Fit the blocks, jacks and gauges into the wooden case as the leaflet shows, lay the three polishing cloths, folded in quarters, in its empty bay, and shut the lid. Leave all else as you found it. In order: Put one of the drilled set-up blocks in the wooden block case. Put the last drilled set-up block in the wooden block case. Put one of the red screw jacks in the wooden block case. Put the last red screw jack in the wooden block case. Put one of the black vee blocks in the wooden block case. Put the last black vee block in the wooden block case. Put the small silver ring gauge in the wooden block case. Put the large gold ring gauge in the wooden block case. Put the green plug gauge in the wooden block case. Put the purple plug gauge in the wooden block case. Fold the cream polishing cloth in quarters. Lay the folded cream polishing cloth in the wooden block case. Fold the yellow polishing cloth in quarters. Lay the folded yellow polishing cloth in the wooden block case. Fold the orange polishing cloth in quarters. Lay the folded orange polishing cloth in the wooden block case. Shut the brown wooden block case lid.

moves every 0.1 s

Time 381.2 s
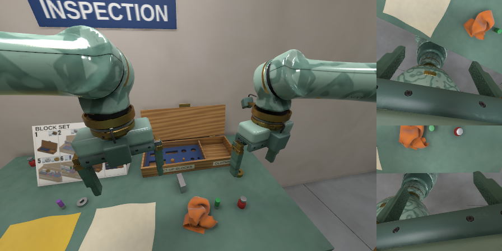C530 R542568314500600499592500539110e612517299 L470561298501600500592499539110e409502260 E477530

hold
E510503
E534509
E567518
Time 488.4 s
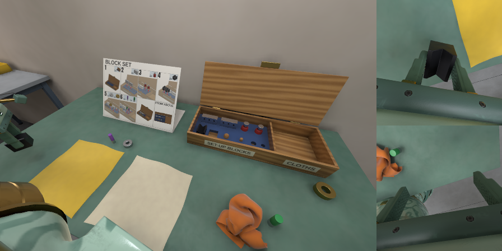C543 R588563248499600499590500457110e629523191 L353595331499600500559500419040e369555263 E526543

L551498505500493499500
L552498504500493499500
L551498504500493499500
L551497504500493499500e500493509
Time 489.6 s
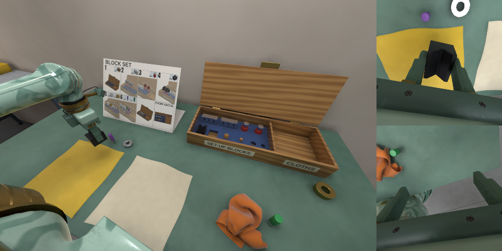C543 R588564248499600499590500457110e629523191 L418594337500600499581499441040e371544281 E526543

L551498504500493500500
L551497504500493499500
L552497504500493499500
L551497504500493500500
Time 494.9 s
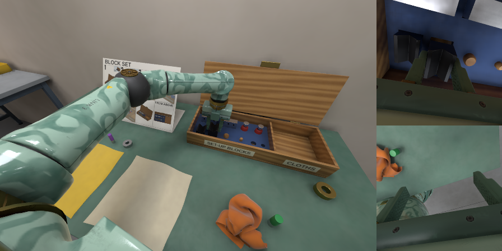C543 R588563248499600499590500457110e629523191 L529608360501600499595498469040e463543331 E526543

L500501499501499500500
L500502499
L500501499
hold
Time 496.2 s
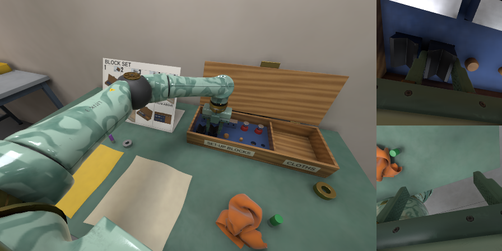C543 R588563248499600499590500457110e629523191 L529611361500600499595499469040e464544331 E526543

hold
hold
L500497499499500500500
hold
L500499499
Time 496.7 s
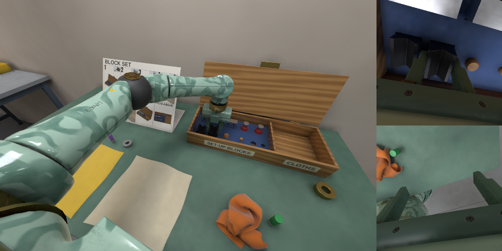C543 R588563248499600499590500457110e629523191 L529611361501600498595499469040e464545331 E526543

L500501499
L500503499500501499500
L500502499
L500500499
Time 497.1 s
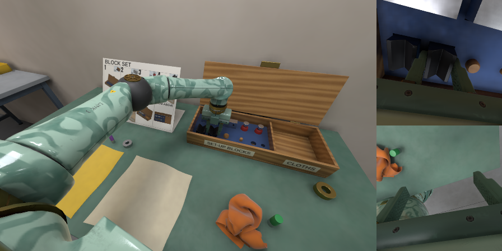C543 R588563248499600499590500457110e629523191 L529613361501600498595498468040e464546331 E526543

hold
hold
hold
L499499499500500500510
L499499499500500500505
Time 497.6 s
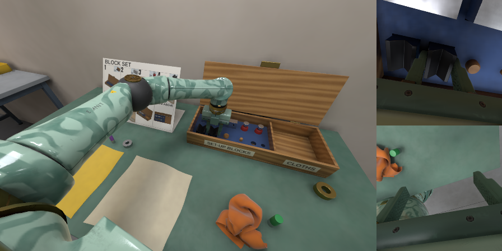C543 R588563248499600499590500457110e629523191 L529614361501600499595498469040e464546331 E526543

hold
hold
hold
hold
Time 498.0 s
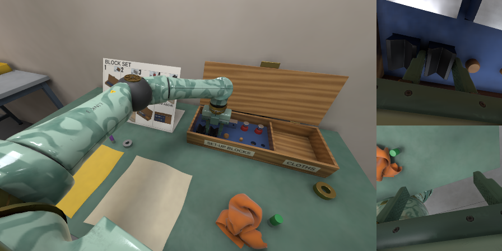C543 R588563248499600499590500457110e629523191 L529613361501600499595498469045e464546331 E526543

hold
hold
hold
L500493499
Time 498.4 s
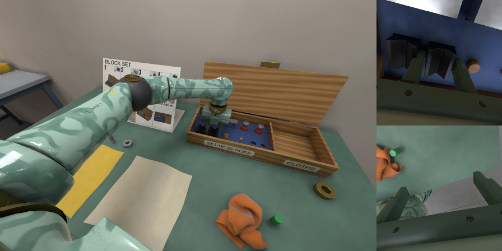C543 R588563248499600499590500457110e629523191 L529613360501600498595498469045e464546331 E526543

L500485500
L500482500
L500483500
L500483500
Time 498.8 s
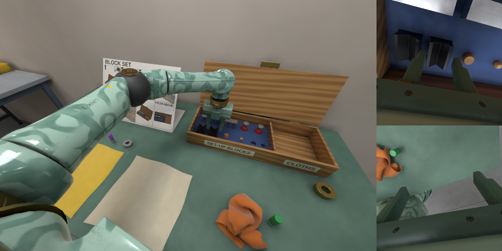C543 R588563248499600499590500457110e629523191 L529606361501600498595498468045e464542331 E526543

L498483499499500500503
L491482496
L482483492500500500500
L478484490
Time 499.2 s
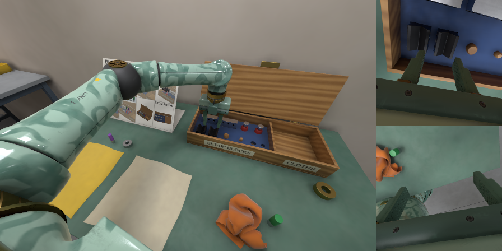C543 R588563248499600499590500457110e629523191 L524598358502600499595498468048e458538332 E526543

L475485489500500500504
L468491490e466488502
L458498492
L454501494
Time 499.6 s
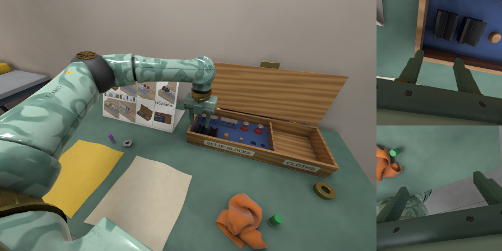C543 R588563248499600499590500457110e629523191 L509596355502600499595498468052e443533333 E526543

L453502494499500501505
L453501493
L453501493500500501500
L453501493
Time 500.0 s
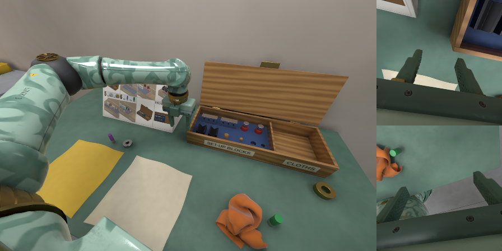C543 R588563248499600499590500457110e629523191 L492596352502600499595498468057e423534330 E526543

L452502494500500501504
L453502494
L453501493
L453501493
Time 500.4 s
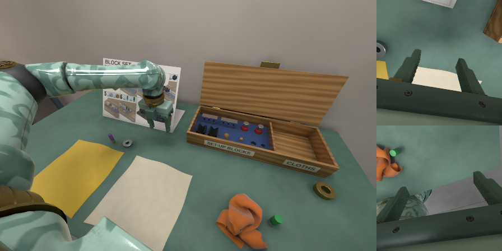C543 R588563248499600499590500457110e629523191 L469597349501600500595499468061e405535322 E526543

L452501493499500501504
L453501494
L455502494
L462506497
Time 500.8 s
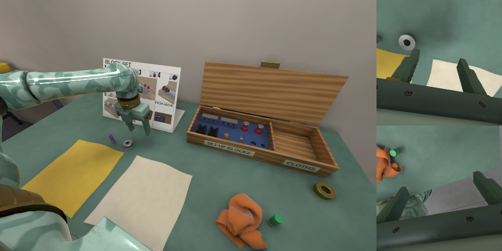C543 R588563248499600499590500457110e629523191 L450598347501600499595499468065e390538311 E526543

L470510500500500501500
L474511501
L474511501
L474511502
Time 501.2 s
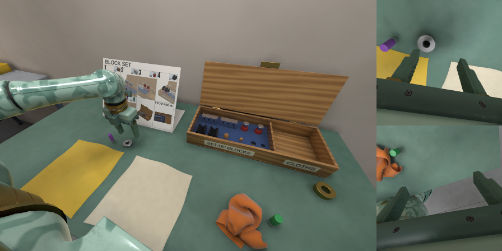C543 R588563248499600499590500457110e629523191 L439603347500600500595500468065e383540304 E526543

L476511501
L485506501
L495502500
hold
hold
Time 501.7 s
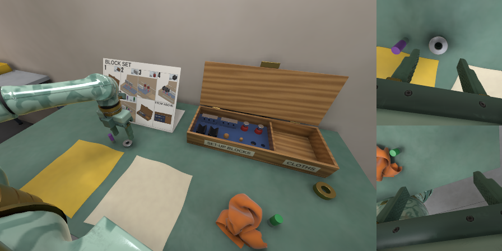C543 R588563248499600499590500457110e629523191 L433605348500600500595500468065e381541300 E526543

L500508501500501500497
L500516502500501500495
L499520502
L499520502
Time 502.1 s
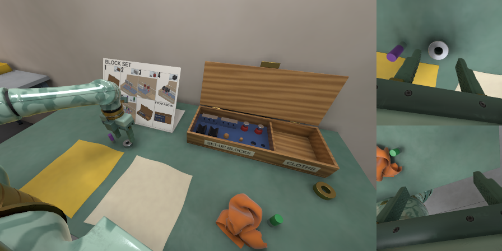C543 R588563248499600499590500457110e629523191 L433611349500600499595500468060e382542301 E526543

L500517502501500500500
L500514500501500500496
L500514499
L499513499
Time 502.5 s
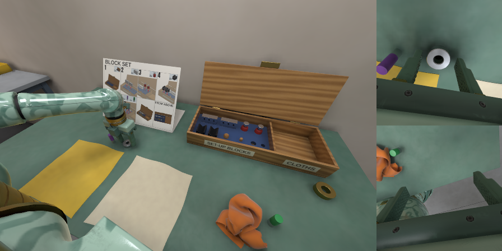C543 R588563248499600499590500457110e629523191 L433618349500600500595500468056e383543303 E526543

L499507500
L500502500
hold
L500499500500500500460
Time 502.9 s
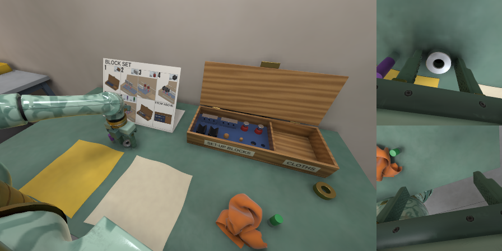C543 R588563248499600499590500457110e629523191 L433620349500600500595500468056e383543303 E526543

L500499500500500500460
L500499500500500500460
hold
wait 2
L500490500
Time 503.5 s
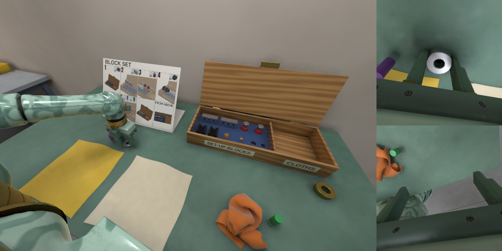C543 R588563248499600499590500457110e629523191 L433620349500600500595500468038e383543303 E526543

L500480500
L500476499
L502475499
L510472497500496500500
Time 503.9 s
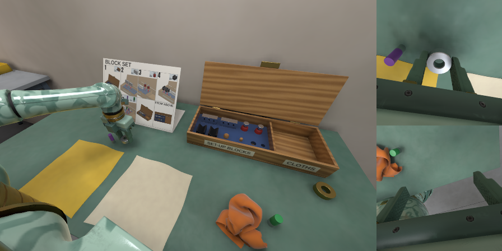C543 R588563248499600499590500457110e629523191 L434611349500600500595500468038e382542301 E526543

L518469494500492500500
L522468492500491500500
L523470493500490500500e508491511
L526480493500489500500e511490514
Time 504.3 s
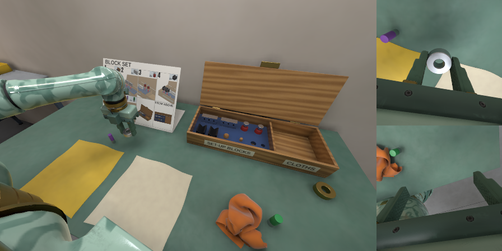C543 R588563248499600499590500457110e629523191 L442598346500600501598500480038e384540304 E526543

L531490492500487500500
L533495491500486500500
L533495491500486500500
L532495492500486499500
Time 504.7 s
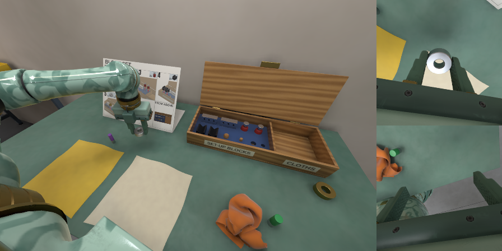C543 R588563248499600499590500457110e629523191 L455595343499600500600501500038e391536312 E526543

L530495492500487499500
L519496495500492500500
hold
hold
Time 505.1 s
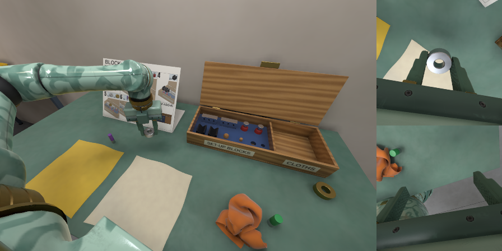C543 R588563248499600499590500457110e629523191 L464594341500600500599500513038e396534316 E526543

hold
hold
B501498492
B502495478
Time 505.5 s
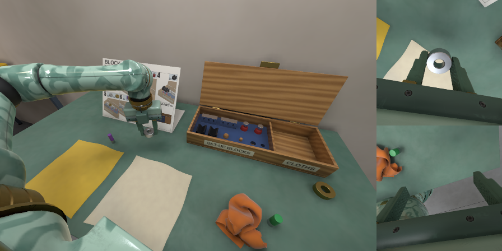C543 R588563248499600499590500457110e630523191 L464594341500600500599500513038e397535316 E526543

B503492463
B505489450
L501499499 B506486439
B506485432
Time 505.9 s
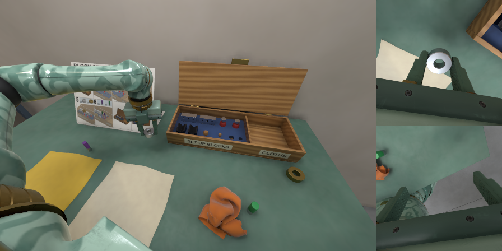C543 R588563248499600499590500457110e629523191 L464594341500600500599500513038e397535316 E526543

B505484430
B505484431
B506486436
B505488444
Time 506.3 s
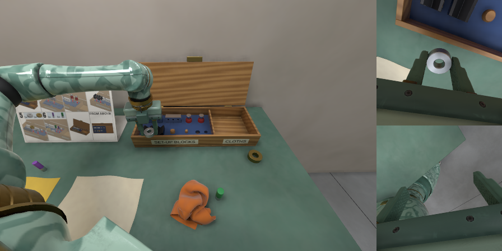C543 R588563248499600499590500457110e629523191 L464594341500600500599500513038e396535317 E526543

B504490456
B503494471
B501497487
hold
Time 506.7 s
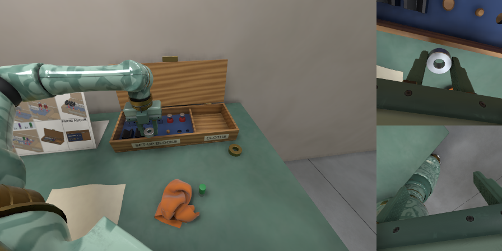C543 R588563248499600499590501457110e629523191 L464594341499600500599501513038e396535317 E526543

L499500500500500499500
hold
hold
hold
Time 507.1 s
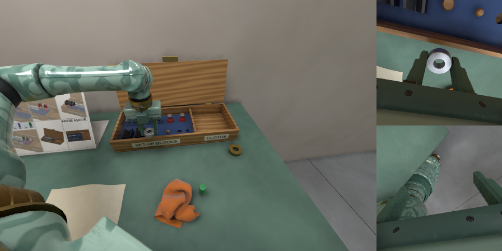C543 R588563248499600499590500457110e629523191 L464594341500600500599500513038e396535316 E526543

hold
L508501514
L517502528
L521503534
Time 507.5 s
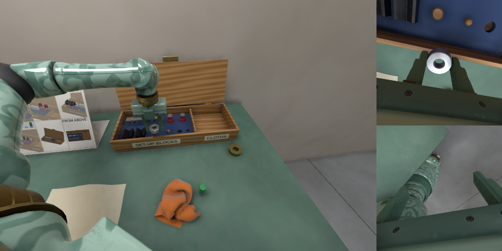C543 R588563248499600499590500457110e629523191 L468595348500600499599500513038e401534320 E526543

L520503534501499499500
L520503533
L518505530
L512512520
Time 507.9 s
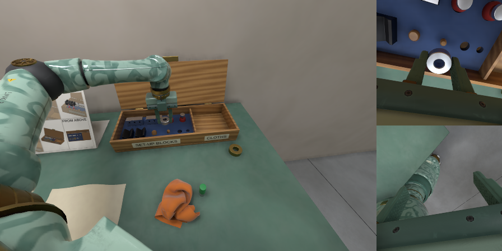C543 R588563248499600499590500457110e629523191 L476597362501600500599499514038e413535326 E526543

L504518507
L500513500
L499504499
hold
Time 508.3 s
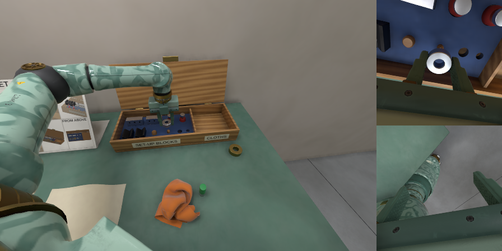C543 R588563248499600499590500457110e629523191 L477602363501600500599499514038e414538327 E526543

hold
hold
hold
L501500500
hold
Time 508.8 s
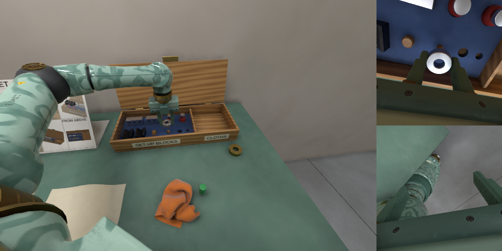C543 R588563248499600499590500457110e629523191 L477602363501600500599499514038e414538327 E526543

hold
hold
L500504499
L500509499
L500511500
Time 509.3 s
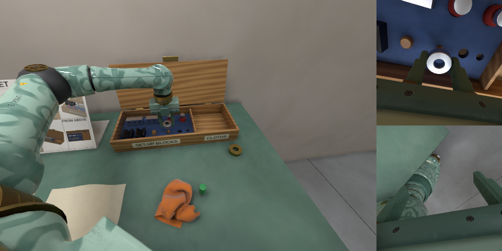C543 R588563248499600499590500457110e629523191 L477604363501600500599499514038e415539328 E526543

L500511500500500499500
L500512499
L499510500500500500500
L500506500
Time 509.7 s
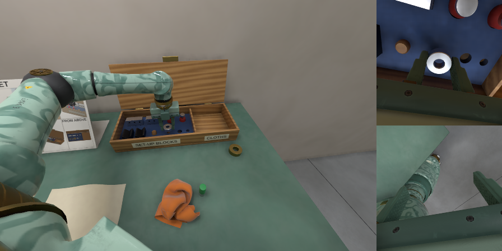C543 R588563248499600499590500457110e629523191 L477609363502600500599498514038e415541328 E526543

hold
hold
hold
L499500500
L499502500
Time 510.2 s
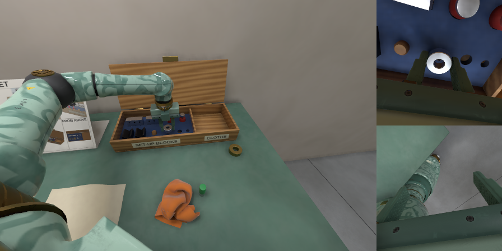C543 R588563248499600499590500457110e629523191 L477610363502600500599498514038e415542328 E526543

L500503500
L500503499
L500503499
L500503499
